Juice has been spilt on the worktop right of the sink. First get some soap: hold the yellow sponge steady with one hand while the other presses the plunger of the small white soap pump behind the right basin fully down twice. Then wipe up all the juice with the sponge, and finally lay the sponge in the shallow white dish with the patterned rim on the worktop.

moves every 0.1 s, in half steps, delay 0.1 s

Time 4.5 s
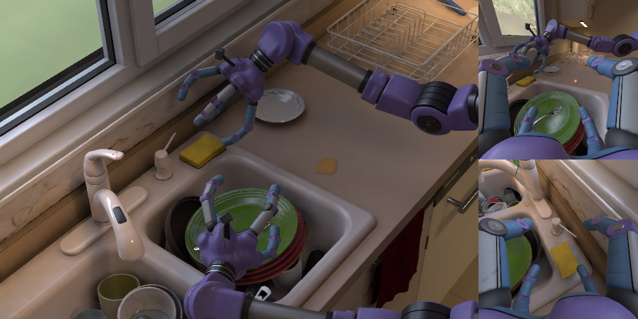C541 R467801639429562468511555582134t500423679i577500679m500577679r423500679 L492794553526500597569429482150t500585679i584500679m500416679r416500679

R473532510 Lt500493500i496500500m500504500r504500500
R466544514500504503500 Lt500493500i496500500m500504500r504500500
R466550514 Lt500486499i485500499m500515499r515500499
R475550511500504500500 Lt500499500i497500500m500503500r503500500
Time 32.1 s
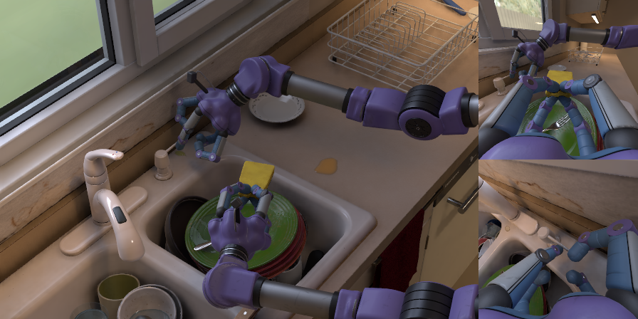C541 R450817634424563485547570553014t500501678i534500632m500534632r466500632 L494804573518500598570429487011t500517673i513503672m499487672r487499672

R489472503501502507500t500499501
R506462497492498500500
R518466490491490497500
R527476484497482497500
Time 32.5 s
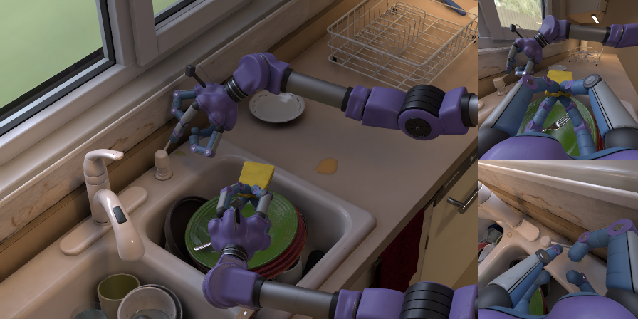C541 R450810634423561482545572553015t500500679i534500632m500534632r466500632 L494804573518500598570429487011t500517673i513503672m499487672r487499672

R537478477501474499500
R548474471503468500500
R555470470504464501500
R559468466504462501500
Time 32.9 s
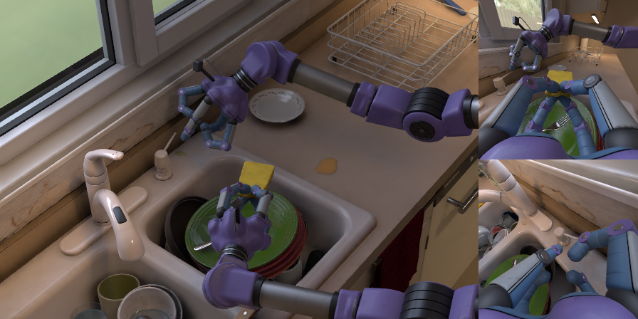C541 R459805628428562468533570563015t500500679i534500632m500534632r466500632 L494804573518500598570429487011t500517673i513503672m499487672r487499672

R561464464506462503500
R563464464506460503500
R563466464507460504500
R561468467506464506500
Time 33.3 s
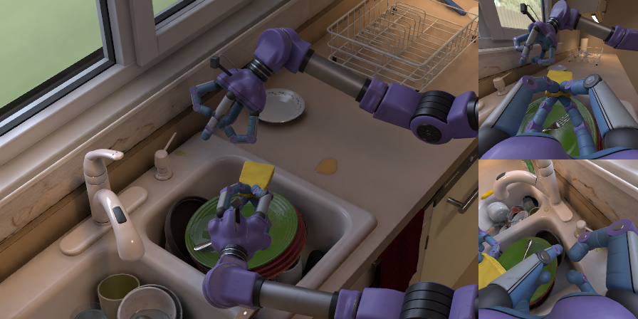C541 R472797620437562454512567573015t500500679i534500632m500534632r466500632 L494804573518500598570429487011t500517673i513503672m499487672r487499672

R539480477503476503500
R516492493
hold
hold
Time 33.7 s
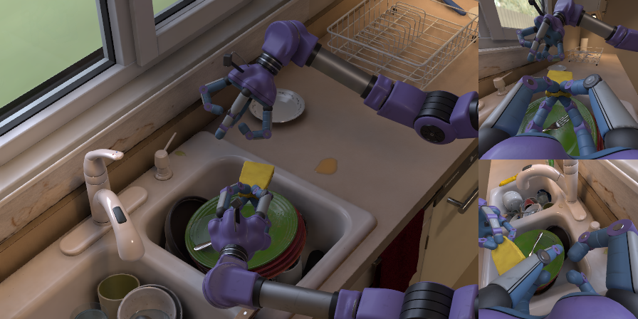C541 R478795617441562448504566575015t500500679i534500632m500534632r466500632 L494804573518500598570429487011t500517673i513503672m499487672r487499672

R500500500
Rt500494503i501500505m500501505r499500505
Rt500468510i511500525m500512525r488500525
Rt500429511i540500545m500540544r460500545
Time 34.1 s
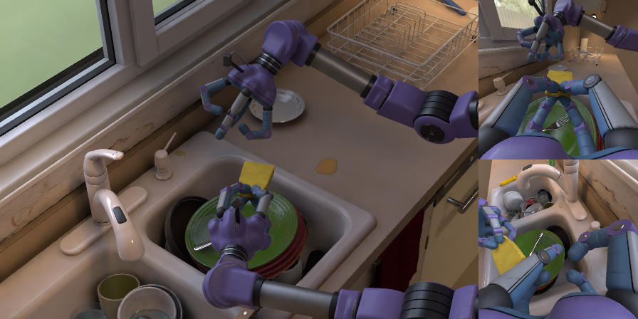C541 R478795617441562448504566575025t500491683i536500640m500536640r464500640 L494804573518500598570429487011t500517673i513503672m499487672r487499672

Rt500414502i560500541m500560540r440500541
Rt500422490i558500522m500558522r442500522
hold
Ri515500499
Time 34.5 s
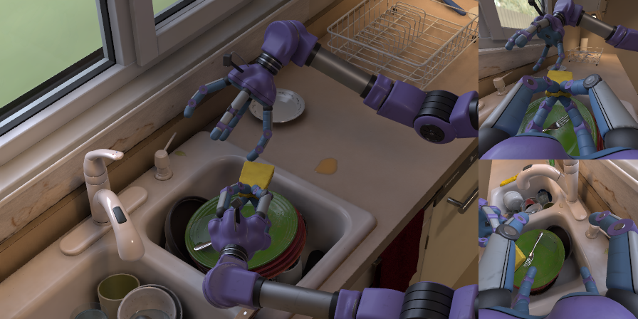C541 R478795617442562448504566575185t500396682i600500680m500600680r400500681 L494804573518500598570429487011t500517673i513503672m499487672r487499672

Rt500493497i510500498m500509498r490500498
hold
Ri505500499
Rt500503500i498500500m500498500r502500500
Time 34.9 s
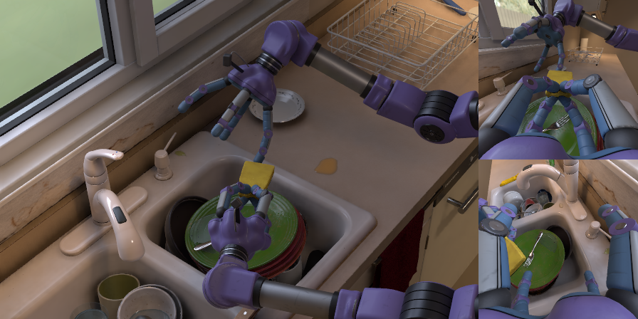C541 R478794617441562448504566575195t500389679i609500679m500609679r391500679 L494804573518500598570429487011t500517673i513503672m499487672r487499672

R517492491501494501500t500508501i494500502m500495502r506500502
R538478481504484504500t500503500i499500500m500499500r501500500
R551472477504480507500t500504500i496500500m500496500r504500500
R549474476504480507500t500502499
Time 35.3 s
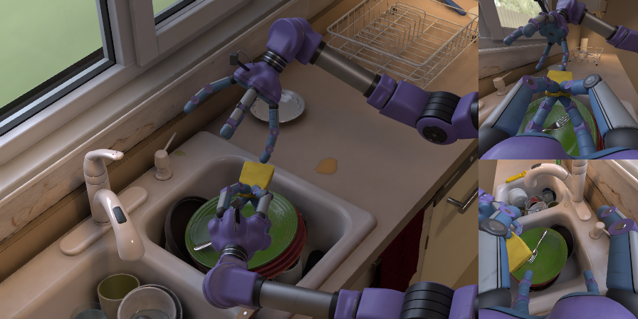C541 R484791614444562445496564576191t500394679i606500679m500605679r395500679 L494804573518500598570429487011t500517673i513503672m499487672r487499672

R545478474503480506500m500496499
R539480474503478506500t500505499i495500499m500494499r505500499
R535486476504478504500t500509500i496500499m500496499r504500499
R530488479503480503500t500505500i494500499m500493500r506500499
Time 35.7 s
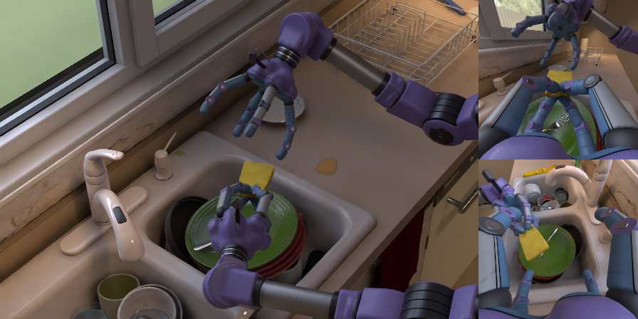C541 R493787609450561439482561577177t500401679i599500679m500598679r401500679 L494804573518500598570429487011t500517673i513503672m499487672r487499672

R527490479501482504500t500508500i495500500m500494500r505500500
R523494480503482506500t500507500i492500500m500494500r508500500
R520498480503482506500t500508500m500494500
R514500480503482503500t500506500i493500500m500494500r507500500
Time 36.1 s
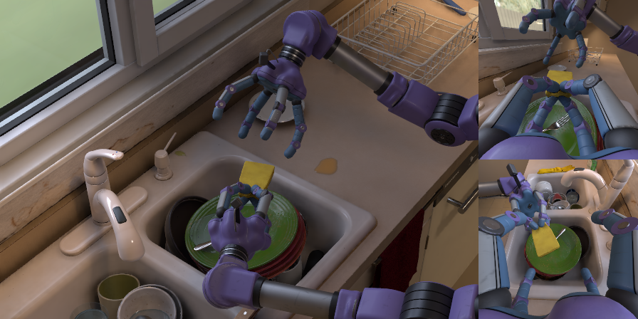C541 R498785604455561435469558575161t500411679i591500679m500591679r409500679 L494804573518500598570429487011t500517673i513503672m499487672r487499672

R511504480503484503500t500506500i494500500m500494500r506500500
R510504482503486506500t500506500i492500500m500494500r508500500
R507506482503490503500t500506500m500494500
R504508482t500506500i492500500m500492500r508500500
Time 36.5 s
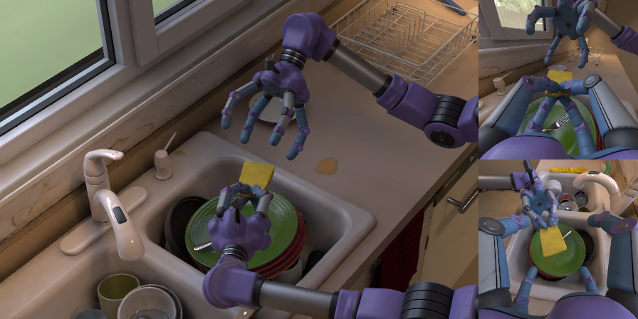C541 R500786600460561432461556573146t500418679i584500679m500584678r416500679 L494804573518500598570429487011t500517673i513503672m499487672r487499672

R501510482t500506500
R501512484t500506500i492500500m500492500r508500500
R499512484t500506500
R496514484t500506500i494500500m500494500r506500500
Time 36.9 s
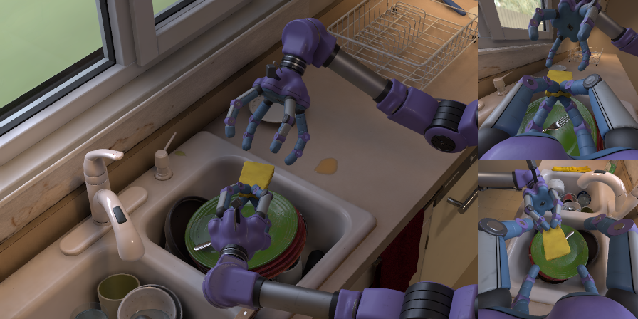C541 R501789597461562432460556573131t500425679i576500679m500576678r424500679 L494804573518500598570429487011t500517673i513503672m499487672r487499672

R497510489t500495500i497500500m500497500r503500500
R499506496t500507500i481500499m500481499r519500499
Rt500502500i497500500m500497500r503500500
Rt500516498i483500498m500483498r517500498
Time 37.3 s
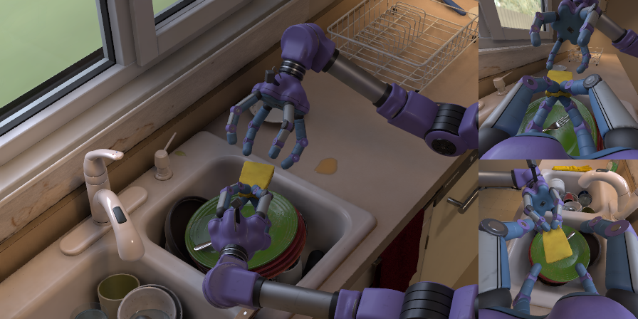C541 R500790595461562432460556573114t500430679i564500678m500564678r436500678 L494804573518500598570429487011t500517673i513503672m499487672r487499672

Rt500499500i507500501m500507501r493500501
hold
Ri510500501
hold
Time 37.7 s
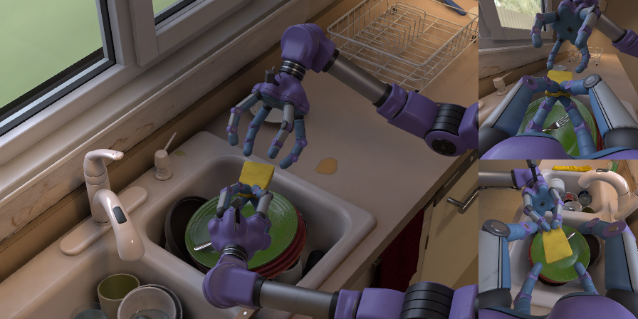C541 R500790595461562432460556573120t500430679i569500679m500569679r431500679 L494804573518500598570429487011t500517673i513503672m499487672r487499672

R499500496
R494502486
R490504476
R486506469
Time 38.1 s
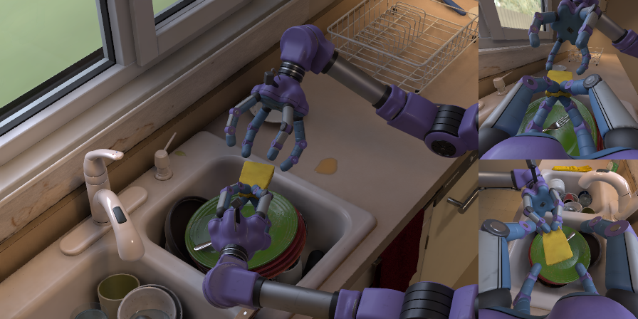C541 R499791593461562432460556573121t500429679i571500679m500570679r430500679 L494804573518500598570429487011t500517673i513503672m499487672r487499672

R484508465
R483508463
R486506469
R490506476
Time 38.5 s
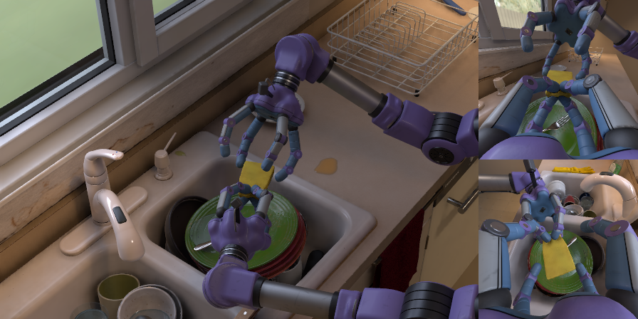C541 R496792585461562432460556573121t500429679i571500679m500570679r430500679 L494804573518500598570429487011t500517673i513503672m499487672r487499672

R494506486t500504500i495500500m500495500r505500500
R499508496t500514498i480500497m500480497r520500497
R501508504t500505500i495500500m500495500r505500500
R503508506t500501500i498500500m500498500r502500500
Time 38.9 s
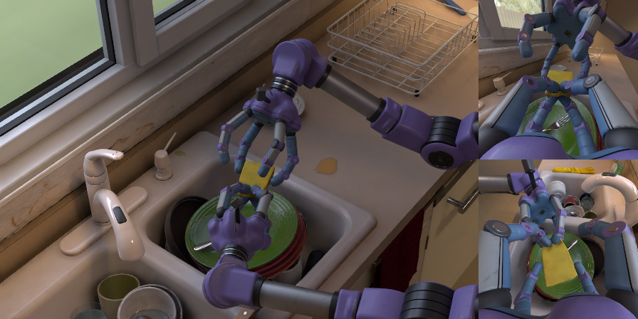C541 R495794584461562432460556573101t500439678i558500678m501559678r441499678 L494804573518500598570429487011t500517673i513503672m499487672r487499672

R503506506t500508499i490500499m499489498r511501498
R501504504t500504500i498500500m499497500r502501500
R501504504t500504500i496500500m499496500r505501500
R503504503t500501500i498500500m499497500r503501500
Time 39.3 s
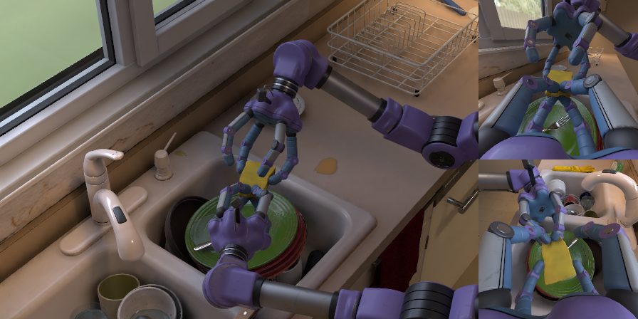C541 R495795585461562432460556573096t500442678i557500678m501558678r442499679 L494804573518500598570429487011t500517673i513503672m499487672r487499672

R503504503t500509499i485500497m499485497r516501497
Rt500503501i499500501m499498501r502501501
Rt500508499i489500498m499488498r513501498
Rt500501501i504500502m499501501r500502501
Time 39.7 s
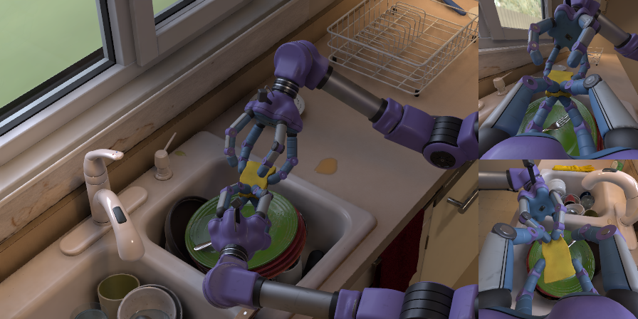C541 R496795585461562432460556573086t500447678i550500678m501553679r447498679 L494804573518500598570429487011t500517673i513503672m499487672r487499672

Rt500503500i495500500m499494499r507502499
Rt500499501i505500502m498502501r498502501
hold
Rr499503500 Lt500481488m501528480r527501480
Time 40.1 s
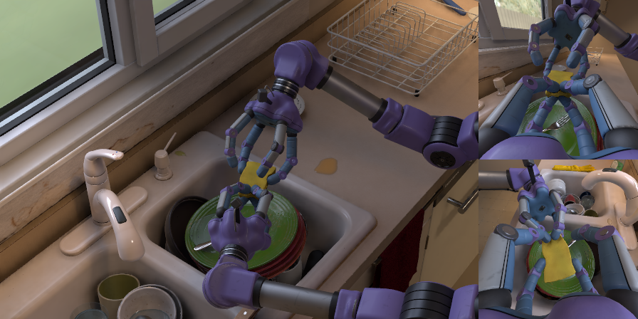C541 R496795585461562432460556573084t500449679i550500679m501553679r447498679 L494804573518500598570429487011t500517673i513503672m499487672r487499672

Rm497500500 Lt500487493i481497488m501519488r519501488
Rm497499500r501503499 Lt500503501i502497500m501498500r498501500
Rm497498500r502503499 Lt500514504i517496506m501483506r483501506
Rr503503499 Lt500515504i519496505m501480506r480502506
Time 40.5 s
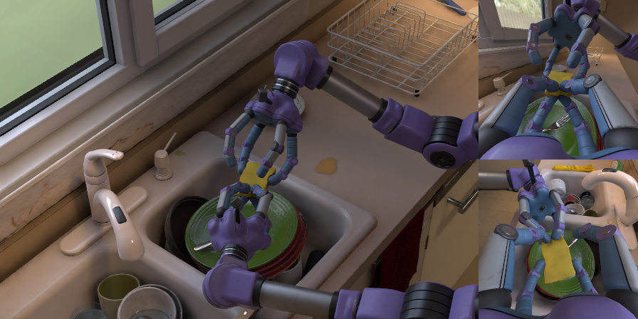C541 R496795585461562432460556573085t500449679i552500679m500554679r446500679 L494804573518500598570429487023t500523676i520502675m499481675r481499674

Rm498497499 Lt500513504i518497505m501481506r481502506
Rm499496499r504502499 Lt500505502i510499503m501490503r490501503
Lt500500501i502500501m500498501r498500501
Rm499496499r504502499 Lt500502499i502500499m500498499r498500499
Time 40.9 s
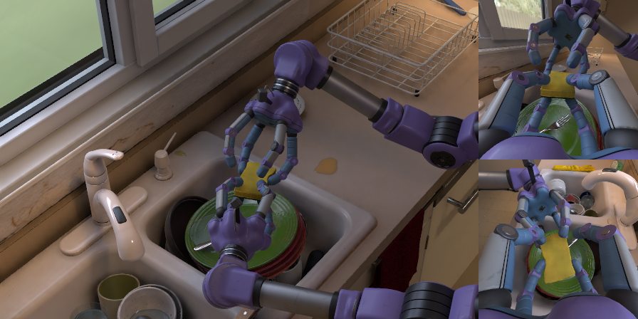C541 R496795585461562432460556573085t500449679i552500679m500553679r447500679 L494804573518500598570429487050t500534680i536500680m500464680r464500680

Lm500499499
Rm499496499r504502499
Rr504502500 Lt500501500
Lt500503500i503500500m500497500r497500500
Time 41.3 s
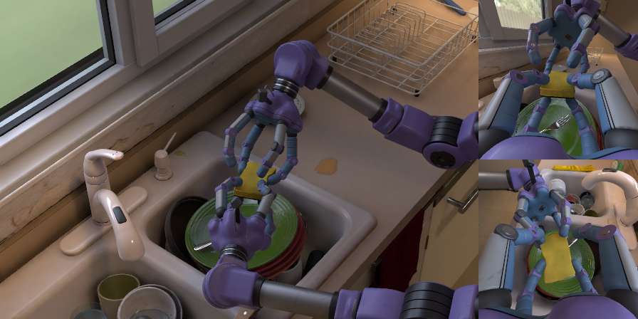C541 R496795585461562432460556573084t500449679i552500679m500552679r448500679 L494804573518500598570429487053t500537679i537500679m500464679r463500678

hold
Rm498496500 Lm500497500
Rr503501499
L499500496t500503500i504500500m500496500r497500500
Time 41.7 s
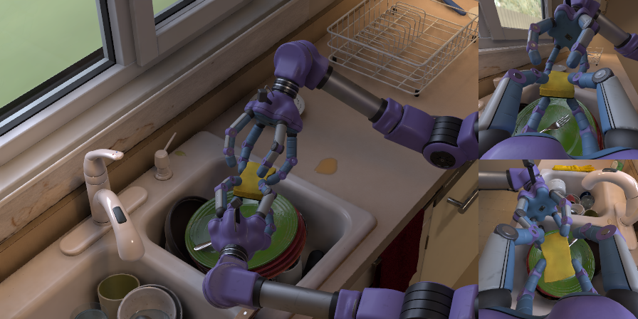C541 R496795585461562432460556573083t500449679i552500679m500552679r448500679 L494804573518500598570429487059t500539679i539500679m500461679r461500679

L494498469
L488494438t500503500
L485492421
L487492422
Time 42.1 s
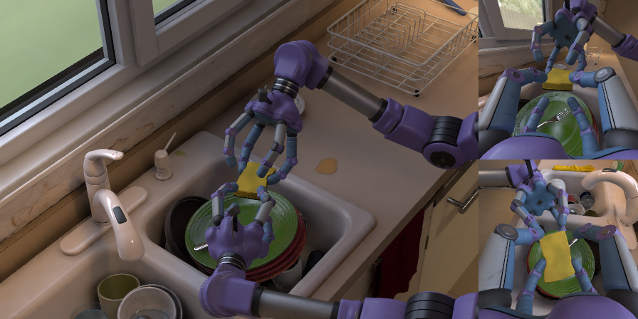C541 R496795585461562432460556573083t500449679i552500679m500551679r449500679 L492802563518500598570429488066t500543679i543500679m500457679r458500679

Rr502502499 L485494424
Rm498498499 L487492428
L491494455
L499498484
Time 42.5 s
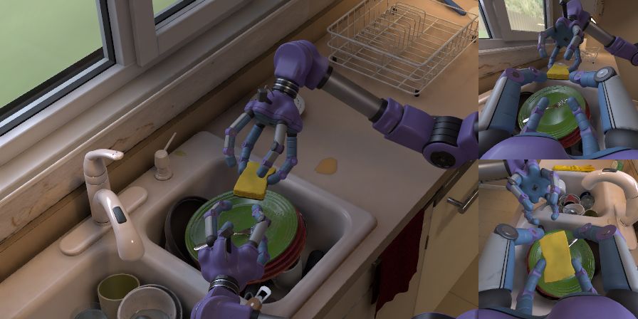C541 R496795585461562432460556573083t500449679i552500679m500551679r449500679 L489801549518500598570429488066t500543679i543500679m500457679r458500679

L500500500
Rr502503500
hold
R497502509500504500500
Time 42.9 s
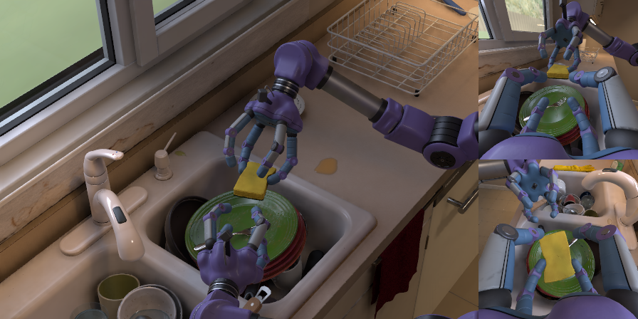C541 R496795585461562432460556573083t500449679i552500679m500552679r448500679 L489801549518500598570429487066t500543679i543500679m500457679r458500679

R492508526500512500500
R486514545500522500500
R483518559500528500500
R481520568500532500500m499498499
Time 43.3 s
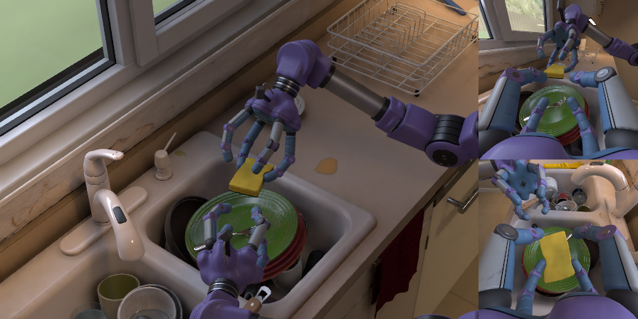C541 R493798594452562438471556578083t500449679i552500679m500551679r448500679 L489801549518500598570429487066t500543679i543500679m500457679r458500679

R481520571500534500500
R481522571503536500500r503502499
R481522571503536500500
R479522569501534499500m498498500r504501499
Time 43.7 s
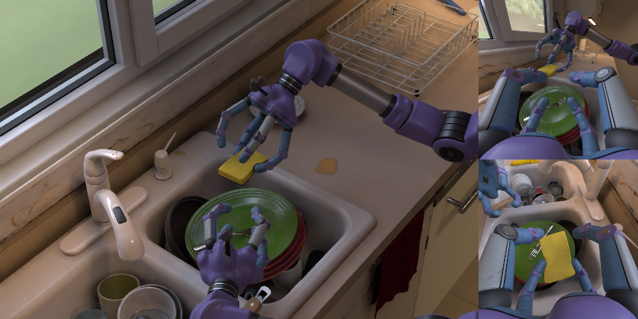C541 R488802609439563452491555583083t500449679i552500679m500552678r448500679 L489801549518500598570429487066t500543679i543500679m500457679r458500679

R481522571501534499500
R479522572503534500500
R481522571501536501500
R475526568500536500500
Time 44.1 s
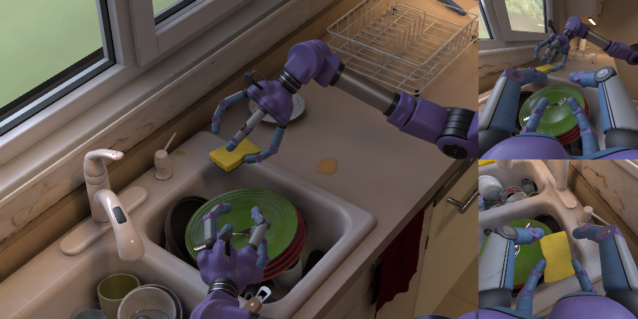C541 R484807625429563468512555583084t500449679i552500679m500552679r449500679 L489801549518500598570429487066t500543679i543500679m500457679r458500679

R468532564501534499500
R459536553501532499500
R454542536501526499500r502502500
R449546520501522499500m499497500
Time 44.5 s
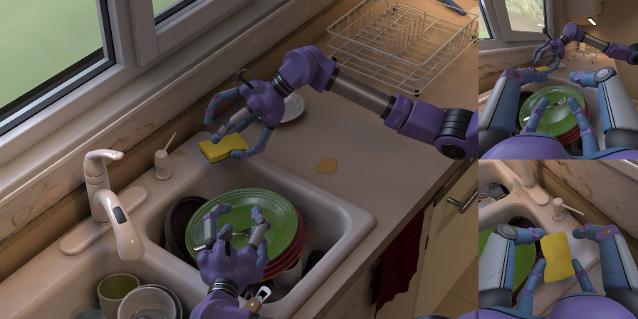C541 R475814636425564484531555578084t500449679i552500679m500552679r449500679 L489801549518500598570429487066t500543679i543500679m500457679r458500679

R448546510504518499500
R449542506503514500500m498496500
R452532509501510499500
R458520512501506499500
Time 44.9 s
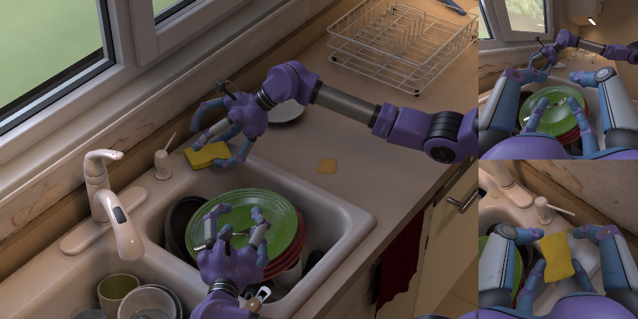C541 R465823639425565492539554575083t500449679i552500679m500552679r448500679 L489801549518500598570429487066t500543679i543500679m500457679r458500679

R465508513
R472506517
R477504520
R490504521m498501500r502503499
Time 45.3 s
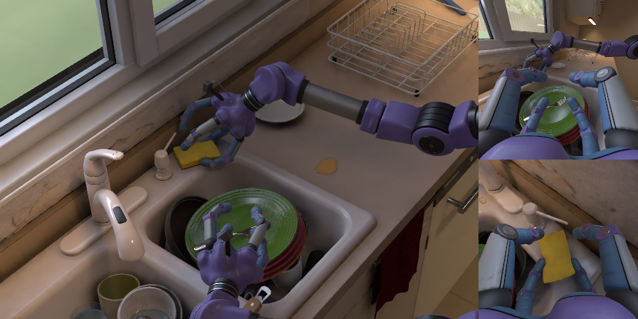C541 R459823643425565493540554575080t500449679i552500679m500549679r449499679 L489801549518500598570429487066t500543679i543500679m500457679r458500679

R506504520r502504499
R518504518m498502500
R526504511r501504500
R530504501m497502500r501504500
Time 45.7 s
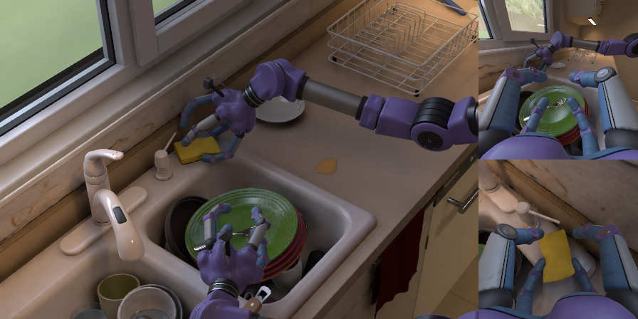C541 R461823646425565494540553575082t500449679i552500679m501550679r450499678 L489801549518500598570429487066t500543679i543500679m500457679r458500679

R532504490m497502500r500504500
R538498487r500504500
R544488487499498501500
R549474490m496500500
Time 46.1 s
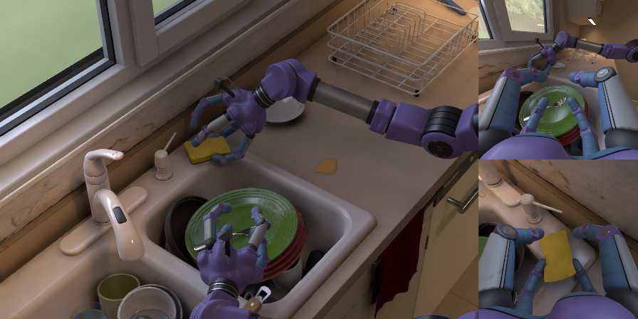C541 R469823645424565494540553575085t500449679i552500679m500554679r448501679 L489801549518500598570429487066t500543679i543500679m500457679r458500679

R555462493499496504500r501503500
R551460494499494504500r501502500
R541468496499494504500m498497500
R524478496m499497500
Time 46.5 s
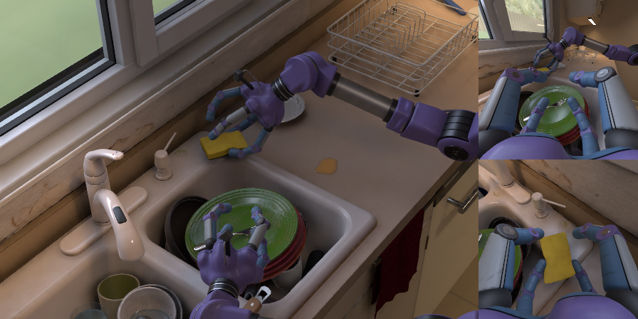C541 R479815643423563491536555575086t500449679i552500679m499554679r447501679 L489801549518500598570429487066t500543679i543500679m500457679r458500679

R510490499m499496499r503501499
hold
Rm499496499
Rm500496499r503501499
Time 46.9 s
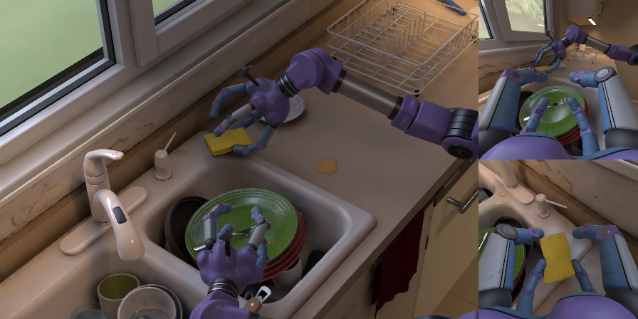C541 R480814643422562491535555575084t500449679i552500679m499553679r448501679 L489801549518500598570429487066t500543679i543500679m500457679r458500679

hold
Rr503501499
Rm499496500
Rr503501500
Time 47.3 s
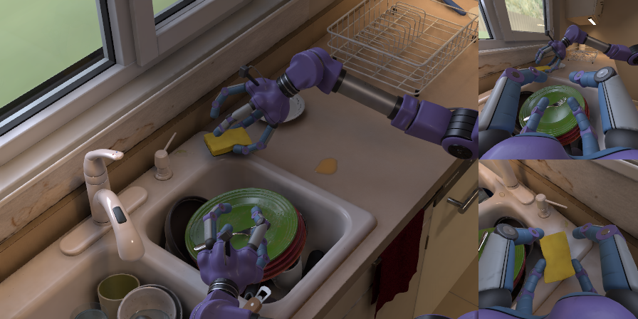C541 R480814643422562491535555575084t500449679i552500679m500552679r448500679 L489801549518500598570429487066t500543679i543500679m500457679r458500679

R496502499
R479512499500502497500
R459522499
R441532497501504496500
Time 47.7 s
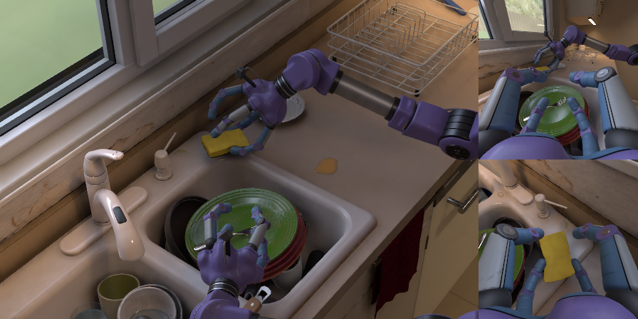C541 R476816643423563491537555575083t500449679i552500679m500551679r448500679 L489801549518500598570429487066t500543679i543500679m500457679r458500679

R432536495500506494500
R431534496501506496500m498497499
R441526503501504496500
R453516513
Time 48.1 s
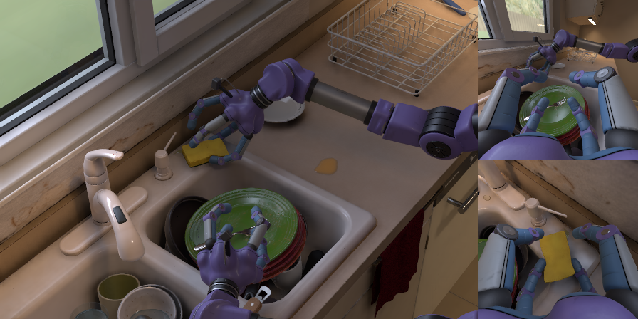C541 R462823643425566493540554574082t500449679i552500679m500551679r449499679 L489801549518500598570429487066t500543679i543500679m500457679r458500679

R469508517r502502499
R492506520m498499500
R509504523
R517504525r501504499
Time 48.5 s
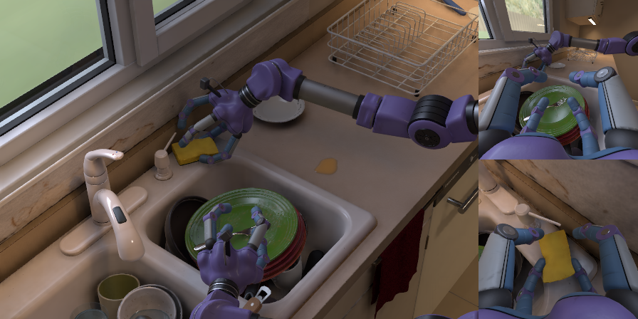C541 R459824646426566494541553574081t500449679i552500679m501549678r449498678 L489801549518500598570429487066t500543679i543500679m500457679r458500679

R523504523m497501501
R531502514m497502501r501504500
R541498504
R552492495500498500500m497502500r501504500
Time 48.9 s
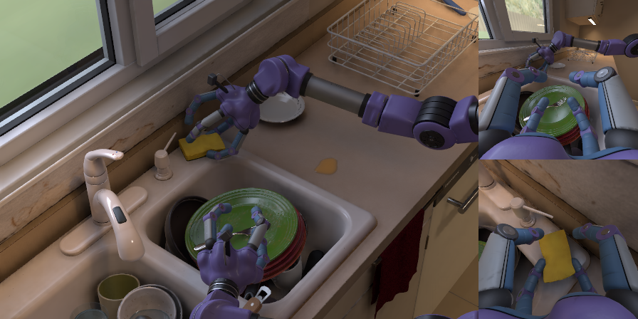C541 R465823649425566494541553574083t500449679i552500679m500551679r448500678 L489801549518500598570429487066t500543679i543500679m500457679r458500679

R559482488500496503500
R565470480499492504500r501503500
R565464477499490504500
R554468480499492504500m498497499
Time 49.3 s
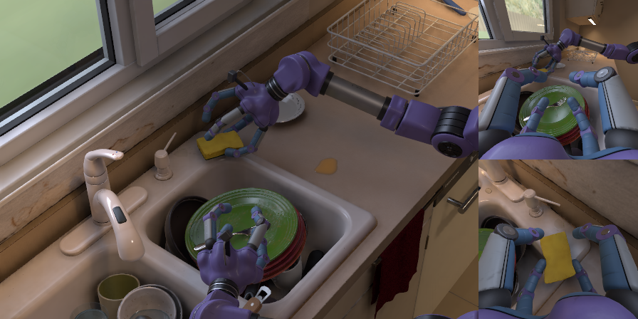C541 R478818646424565491537554576086t500449679i552500679m499554679r447501679 L489801549518500598570429487066t500543679i543500679m500457679r458500679

R538478484499494501500r502502500
R520490491m499496499
hold
R501500499500498500500m499496500r503501499
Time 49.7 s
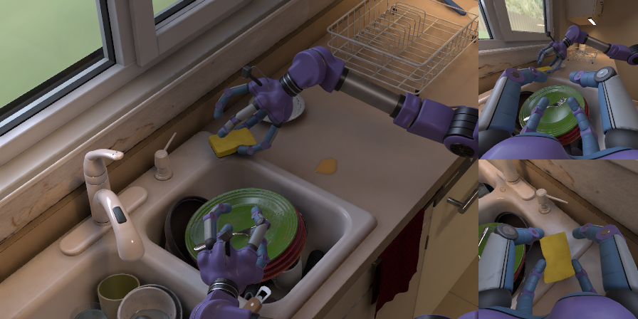C541 R483815644424564489535554576085t500449679i552500679m499553679r447501679 L489801549518500598570429487066t500543679i543500679m500457679r458500679

Rr504501499
hold
Rm499496499r504501499
hold
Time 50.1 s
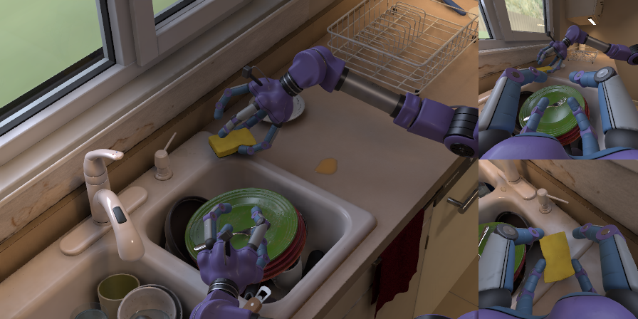C541 R483815644424564489534554577084t500449679i552500679m500552679r448500679 L489801549518500598570429487066t500543679i543500679m500457679r458500679

hold
hold
hold
R514498503500492500500
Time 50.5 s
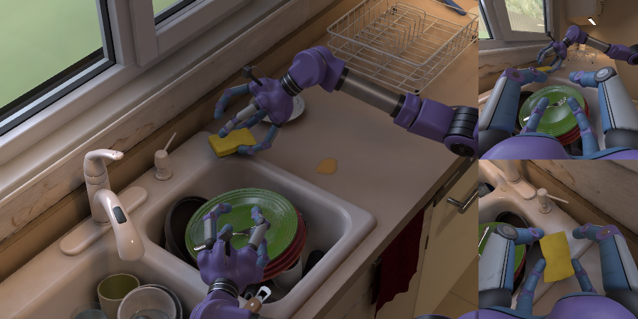C541 R483815644424564489534554577083t500449679i552500679m500552679r448500679 L489801549518500598570429487066t500543679i543500679m500457679r458500679

R531498505500484500500
R548498508500476500500
R554498508499470501500
R559498508499468501500
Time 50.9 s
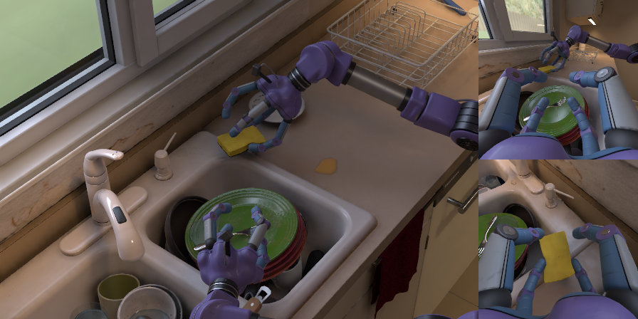C541 R492815645426564477522554581083t500449679i552500679m500552679r448500679 L489801549518500598570429487066t500543679i543500679m500457679r458500679

R561498510500468500500
R562502508499466499500
R562502508499466499500m499497499
R561506510499468499500
